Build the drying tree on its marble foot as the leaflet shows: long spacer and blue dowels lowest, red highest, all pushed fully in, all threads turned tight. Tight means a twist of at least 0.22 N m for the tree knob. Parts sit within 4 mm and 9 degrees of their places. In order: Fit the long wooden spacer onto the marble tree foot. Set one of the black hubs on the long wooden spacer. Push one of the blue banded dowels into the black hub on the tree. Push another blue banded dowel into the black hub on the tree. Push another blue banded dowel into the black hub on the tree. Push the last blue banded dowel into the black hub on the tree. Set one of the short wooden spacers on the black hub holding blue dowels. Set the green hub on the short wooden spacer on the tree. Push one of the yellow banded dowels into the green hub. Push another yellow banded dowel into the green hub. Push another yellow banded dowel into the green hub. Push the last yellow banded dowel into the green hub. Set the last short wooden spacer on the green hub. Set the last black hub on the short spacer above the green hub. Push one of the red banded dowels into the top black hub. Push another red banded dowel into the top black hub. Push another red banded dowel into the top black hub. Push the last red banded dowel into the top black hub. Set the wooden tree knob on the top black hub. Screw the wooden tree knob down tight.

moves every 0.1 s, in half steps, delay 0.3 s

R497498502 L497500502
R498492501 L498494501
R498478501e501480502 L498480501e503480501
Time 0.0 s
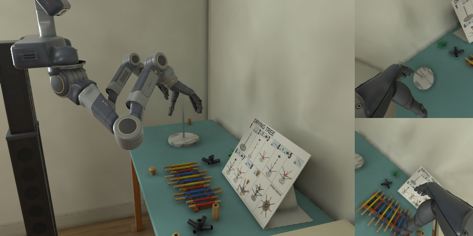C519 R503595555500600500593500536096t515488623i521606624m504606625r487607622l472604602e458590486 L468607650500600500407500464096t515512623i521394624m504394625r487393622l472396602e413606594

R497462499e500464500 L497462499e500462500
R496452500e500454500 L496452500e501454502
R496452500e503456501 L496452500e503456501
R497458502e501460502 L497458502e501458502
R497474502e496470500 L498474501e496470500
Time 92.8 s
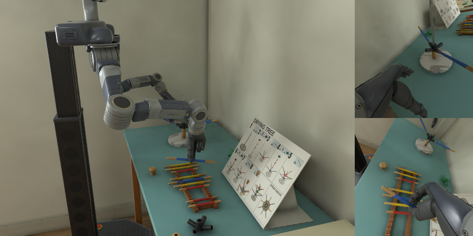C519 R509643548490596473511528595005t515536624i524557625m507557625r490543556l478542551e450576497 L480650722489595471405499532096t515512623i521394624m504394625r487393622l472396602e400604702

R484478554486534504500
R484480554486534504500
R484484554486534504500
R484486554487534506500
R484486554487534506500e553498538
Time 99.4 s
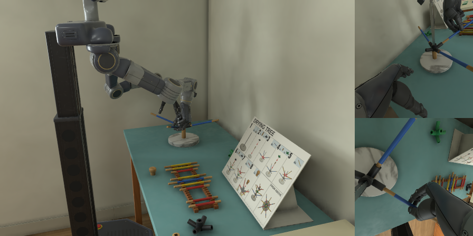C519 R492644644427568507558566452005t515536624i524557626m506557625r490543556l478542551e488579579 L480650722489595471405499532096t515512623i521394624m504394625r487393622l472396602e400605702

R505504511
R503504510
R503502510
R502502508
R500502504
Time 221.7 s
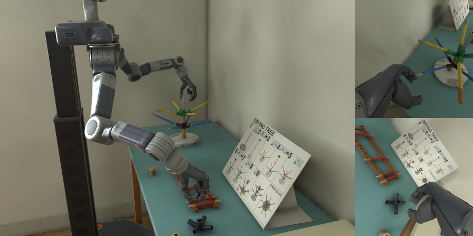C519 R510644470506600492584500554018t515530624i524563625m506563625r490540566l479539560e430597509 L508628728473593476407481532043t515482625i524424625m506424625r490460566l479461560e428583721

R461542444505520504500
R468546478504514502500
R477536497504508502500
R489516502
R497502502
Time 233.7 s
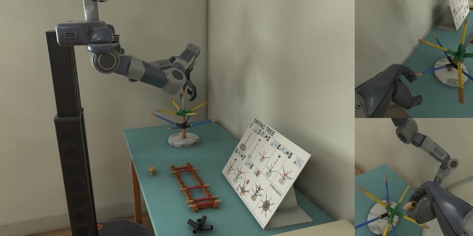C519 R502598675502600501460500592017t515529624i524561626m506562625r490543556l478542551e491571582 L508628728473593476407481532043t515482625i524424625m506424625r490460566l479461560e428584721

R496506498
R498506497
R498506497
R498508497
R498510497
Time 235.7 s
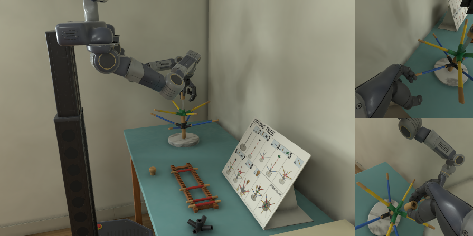C519 R502606675502600501460500592017t515530624i524561626m506562625r490543556l478542551e490575581 L508628728473593476407481532043t515482625i524424625m506424625r490460566l479461560e428584721

R498546497498502501500
R498534497
R498522497500500500500
R498514497
R499506498
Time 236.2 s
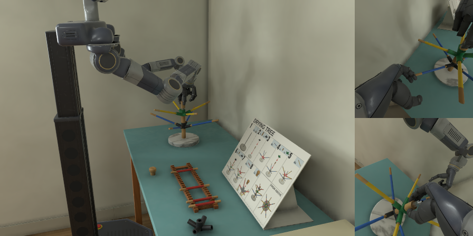C519 R502619675500600499461501592017t516529624i524561626m506562625r490543556l478542551e487580582 L508628728473593476407481532043t515482625i524424625m506424625r490460566l479461560e428584721

hold
hold
R499500498
hold
hold
hold
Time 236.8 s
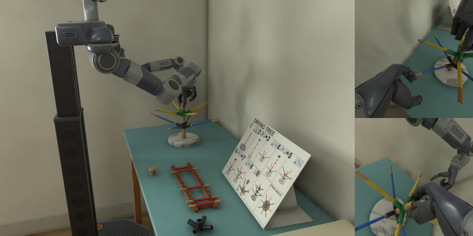C519 R503622675500600499461501592017t516529624i524561626m506561625r490543556l478542551e486581582 L508628728473593476407481532043t515482625i524424625m506424625r490460566l479461560e428584721

R498498497
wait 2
Rt500510498i499494498
hold
Rt500505499i499497499m500498499
Rt501500500i500501500m500501500
Rt501498500i500502500m500502500
Rt500497500i500503500m500503500
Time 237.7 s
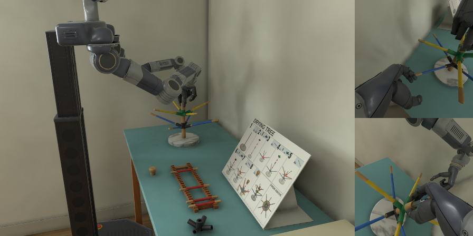C519 R503622675500600499461501592017t516529624i524561626m506561625r490543556l478542551e486581582 L508628728473593476407481532043t515482625i524424625m506424625r490460566l479461560e428584721

Rt500496500i500504500m500504500
Rt500492500i500511500m500509500r500498502l500499501
Rt499492500i500512500m500511500r500499504l501497503
Rm500508500r500497504l501498505
Ri499503500r500499506l500499503
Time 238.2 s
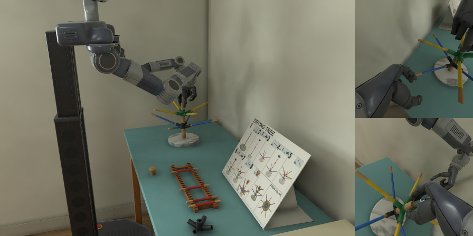C519 R503622675500600499461501592024t516526624i524564626m506565625r490543556l478542551e486581582 L508628728473593476407481532043t515482625i524424625m506424625r490460566l479461560e428584721

Rl500500502
Rr500500504l500500502
hold
R505484501r500500502l500500502
R519462507
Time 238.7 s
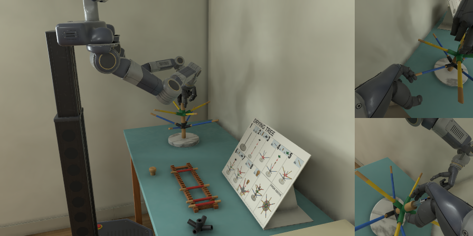C519 R503622675500600499461501592042t515518624i524576626m506575625r490540563l478539556e486581582 L508628728473593476407481532043t515482625i524424625m506424625r490460566l479461560e428584721

R542464500502506499500l501500502
R569484482502514499500
R582508462501518497500
R580524447501520497500
R570532434501522497500
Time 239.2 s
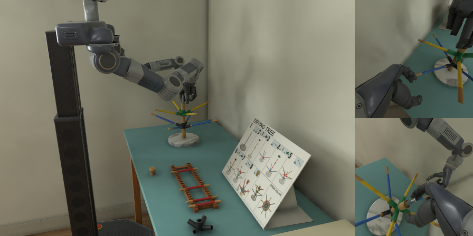C519 R507617676500600500463501593043t515518624i523576626m506575625r490540566l479539559e488577584 L508628728473593476407481532043t515482625i524424625m506424625r490460566l479461560e428584721

R559534424501522497500
R544530415501522497500e500526434
R530526407501522497500
R517522401499522498500
R506520398499524498500
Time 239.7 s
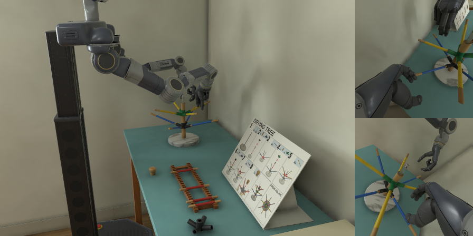C519 R528623662502600500481501598043t515518624i523576626m506575625r490540566l479539560e489579575 L508628728473593476407481532043t515482625i524424625m506424625r490460566l479461560e428584721

R496516397499524498500
R486512396499524498500
R480508398499524498500e445542428
R477506397500524500500e440538436
R475506398500524500500e433538447
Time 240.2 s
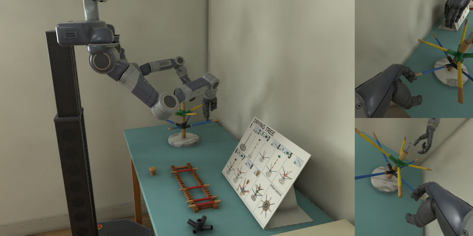C519 R533629635504600499503501600043t515518624i523576626m506575625r490540566l479539560e482591553 L508628728473593476407481532043t515482625i524424625m506424625r490460566l479461560e428584721

R474506399500524500500
R471504398498524501500
R469504399498522501500
R469506399498522501500
R469506399498524501500
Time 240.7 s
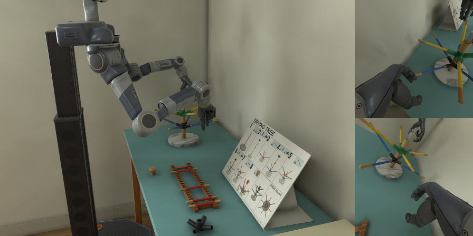C519 R527631607505600499526500596043t515518624i523576626m506575625r490540566l479539560e463603536 L508628728473593476407481532043t515482625i524424625m506424625r490460566l479461560e428584721

R469504399498524501500
R471504398498522501500e437516512
R471506398498522501500e446512514
R471508398499522503500e454510521
R473508397499522503500
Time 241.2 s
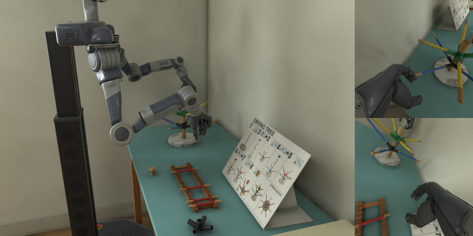C519 R520632583505600498546500589043t515518624i523576626m506575625r490540566l479539560e440612536 L508628728473593476407481532043t515482625i524424625m506424625r490460566l479461560e428584721

R473508397499520503500
R475508398499520503500
R479508396499522503500
R483510395501522502500
R486512396501520502500
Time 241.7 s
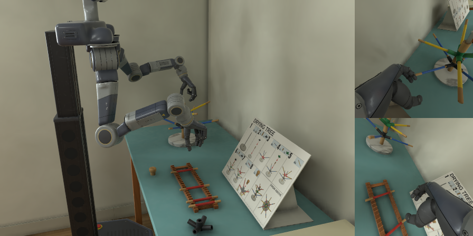C519 R513633556504600497564500577043t515518624i523576626m506575625r490540566l479539560e428615542 L508628728473593476407481532043t515482625i524424625m506424625r490460566l479461560e428584721

R489514397501518502500
R493514396501520502500e500488458
R498516396500520500500e501486452
R502518396500518500500e506484452
R506520398500518500500e512480451
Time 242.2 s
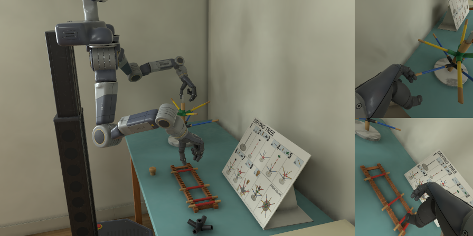C519 R509637525502600498579500562043t515518624i523576626m506575625r490540566l479539560e427614539 L508628728473593476407481532043t515482625i524424625m506424625r490460566l479461560e428584721

R512522401500518500500e515476448
R515526402500516500500
R519528404500516500500
R522532409500516500500
R524536415500514500500
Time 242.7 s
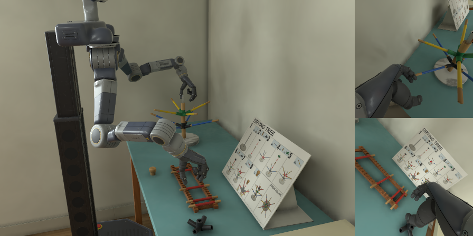C519 R510642497500600499588500547043t515518624i523576626m506575625r490540566l479539560e429609525 L508628728473593476407481532043t515482625i524424625m506424625r490460566l479461560e428584721

R518540440500512500500
R507546470499508498500
R502538492499504498500
hold
R498502501
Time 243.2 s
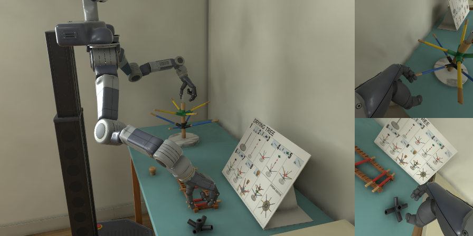C519 R516652474499600500594501534043t515518624i523576626m506575625r490540566l479539560e437600513 L508628728473593476407481532043t515482625i524424625m506424625r490460566l479461560e428584721

hold
hold
hold
hold
hold
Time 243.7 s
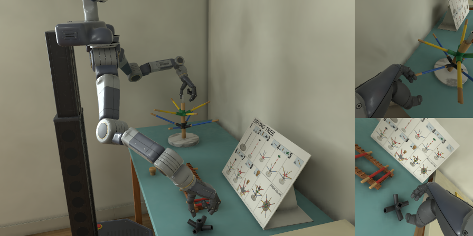C519 R517657473500600500594500533043t515518624i523576626m506575625r490540566l479539560e438600514 L508628728473593476407481532043t515482625i524424625m506424625r490460566l479461560e428584721

R498498504
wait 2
R498502501
R496518509
R494536518
R493544519
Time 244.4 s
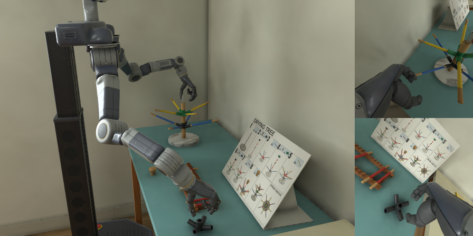C519 R517657473500600500594500533043t515518624i523576626m506575625r490540566l479539560e438600514 L508628728473593476407481532043t515482625i524424625m506424625r490460566l479461560e428584721

R493540516
R494534513
R495528510
R497516507
hold
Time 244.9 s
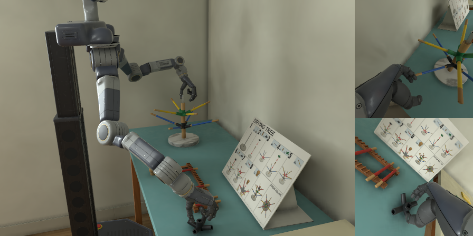C519 R515667477500600500594500533043t515518624i523576626m506575625r490540566l479539560e438603517 L508628728473593476407481532043t515482625i524424625m506424625r490460566l479461560e428584721

hold
R497498499t500504500i500495500m500496500
Rt500505500i500494500m500495500
Rt500505500i500494500m500495500
Rt500504500i500494500m500495500
Rt500504500i500494500m500495500
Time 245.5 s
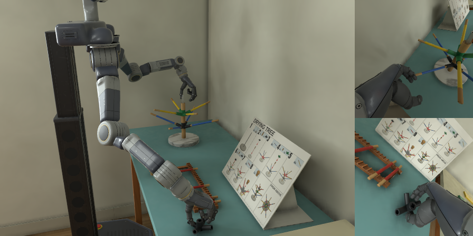C519 R515670478500600500594500533038t515520624i523573626m506573625r490540566l479539560e438604518 L508628728473593476407481532043t515482625i524424625m506424625r490460566l479461560e428584721

Rt499504500i500494500m500495500
Rt499504500i500494500m500495500
Rt500505500i500494500m500495500
Rt500505500i500493500m500495500
Rt500500499i500498499m500495500
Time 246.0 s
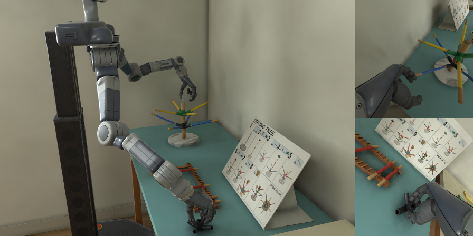C519 R515670478500600500594500533023t515526624i523563626m506565625r490540566l479539560e438604518 L508628728473593476407481532043t515482625i524424625m506424625r490460566l479461560e428584721

Rt500504499i500496499m500499499
Rt501510497i499496498m500498498r500500499l500500499
Rt502515497i499494498m500497498r500500497l500500497
Ri499493498m499495498
R498498501r500500497l501500497
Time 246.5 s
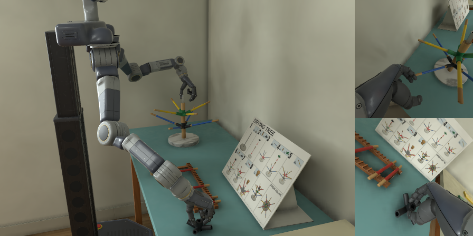C519 R515670478500600500594500533018t514527625i524559626m507561625r490540566l479539560e438604518 L508628728473593476407481532043t515482625i524424625m506424625r490460566l479461560e428584721

R498492501t502512497r500500497l501501497
R498482501e494496494
R500470500i498492497m500495498r500500497l500500498e491496494
R500460500l500500498
R498456501r500501497l500500498
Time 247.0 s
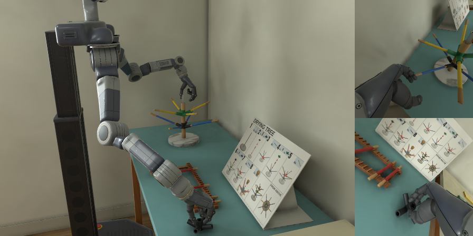C519 R515669478500600500594500533016t515529624i524560626m506561625r490540561l479540555e437604519 L508628728473593476407481532043t515482625i524424625m506424625r490460566l479461560e428584721

R498460501
R497476499
R497490499r499501498l500501499
hold
hold
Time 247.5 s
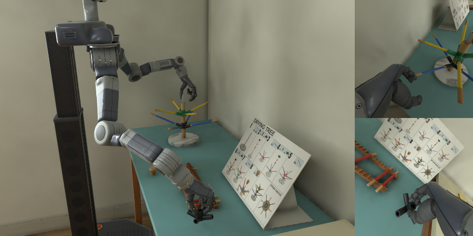C519 R515659479500600500594500533016t515529624i524559626m506561625r491541558l479540552e435604518 L508628728473593476407481532043t515482625i524424625m506424625r490460566l479461560e428584721

hold
R498480527500498500500r500501499l500501500
R496460559500494500500
R493456581500488500500
R492460594500484500500
R492464598501480502500
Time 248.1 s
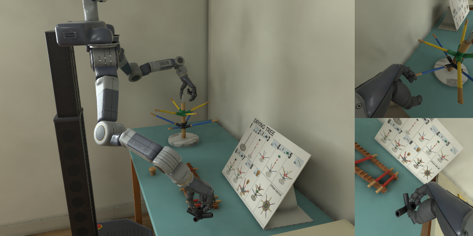C519 R515657480500600500594500533016t515529624i524559626m506561625r490542556l478541551e434604519 L508628728473593476407481532043t515482625i524424625m506424625r490460566l479461560e428584721

R494464597503478501500e486516532
R494464597503478501500e489512528
R493464596503478501500e493512527
R493464596500478500500e497510525
R494464597500476500500
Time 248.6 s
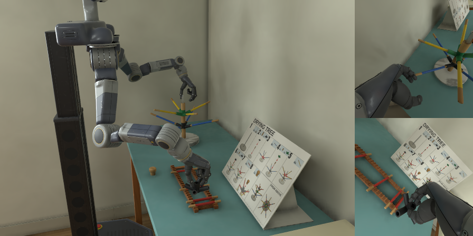C519 R514646505500600500588500548016t515529624i524559626m506561625r490543556l478542551e429611530 L508628728473593476407481532043t515482625i524424625m506424625r490460566l479461560e428584721

R494464597503476501500
R493464596503476501500
R494462595503476501500
R494460595501474502500
R494458595500474500500
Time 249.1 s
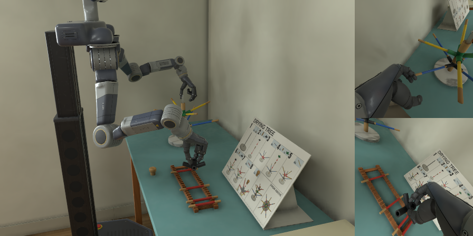C519 R512636532500600500576500565016t515529624i524559626m506561625r490543556l478542551e428613537 L508628728473593476407481532043t515482625i524424625m506424625r490460566l479461560e428584721

R495456592502474499500e526490477
R495454592503474501500
R494452590503476501500
R495452592502474499500
R495452592502474499500
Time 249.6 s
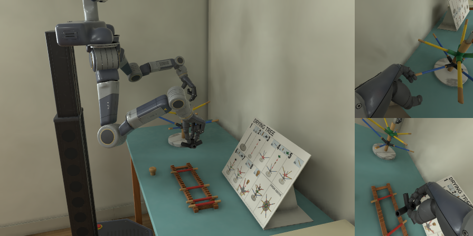C519 R511625559499600500558500581016t515529624i524559626m506561625r490543556l478542551e433613536 L508628728473593476407481532043t515482625i524424625m506424625r490460566l479461560e428584721

R495454592503474501500
R495458592503474501500
R493462593502476499500e579464499
R493462596502476499500
R491466597502474499500
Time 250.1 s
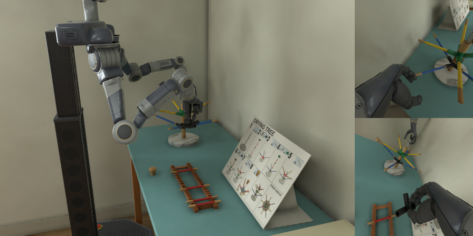C519 R510612584499600501536500593016t515529624i524559626m506561625r490543556l478542551e449607530 L508628728473593476407481532043t515482625i524424625m506424625r490460566l479461560e428584721

R491468597503474501500
R491470597503476501500
R491472597502478499500
R489474598502476499500
R489474598502476499500
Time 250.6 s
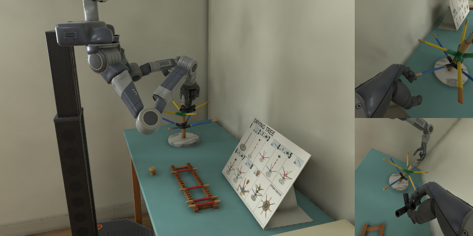C519 R508604608499600500515500599016t515529624i524559626m506561625r490543556l478542551e471597535 L508628728473593476407481532043t515482625i524424625m506424625r490460566l479461560e428584721

R489474598502478499500
R489476598503478501500e542452573
R490478600503480501500
R491480597502480499500
R490482595502480499500
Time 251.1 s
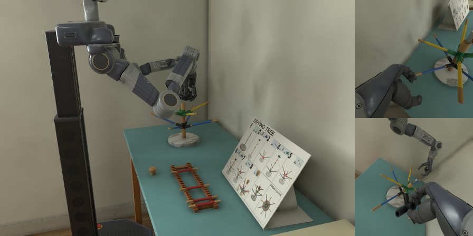C519 R506596638498600500491500600016t515529624i524559626m506561625r490543556l478542551e487585553 L508628728473593476407481532043t515482625i524424625m506424625r490460566l479461560e428584721

R491486592502482499500
R492496580502486499500
R492508561502488499500
R495522534
R497528511502498499500
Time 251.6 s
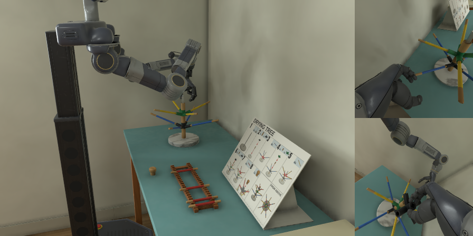C519 R503591666497600500472499596016t515529624i524559626m506561625r490543556l478542551e493572575 L508628728473593476407481532043t515482625i524424625m506424625r490460566l479461560e428584721

R499520498
R500506496502500499500
hold
hold
hold
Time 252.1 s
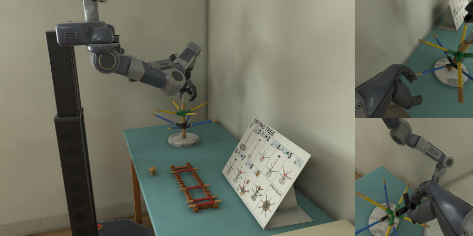C519 R502596675497600500466499594016t515529624i524559626m506561625r490543556l478542551e491571583 L508628728473593476407481532043t515482625i524424625m506424625r490460566l479461560e428584721

hold
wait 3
R497498495
hold
R497498495
hold
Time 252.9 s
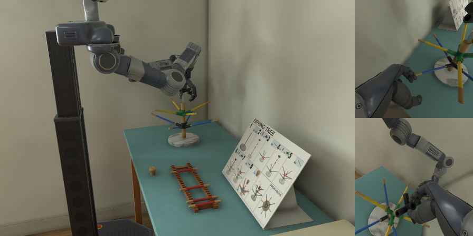C519 R502596675498600501466498594016t515529624i524559626m506561625r490543556l478542551e491571583 L508628728473593476407481532043t515482625i524424625m506424625r490460566l479461560e428584721

hold
R498500497
R498504497
R498508497
R498508497e502498499
R498506497498500501500e503494501
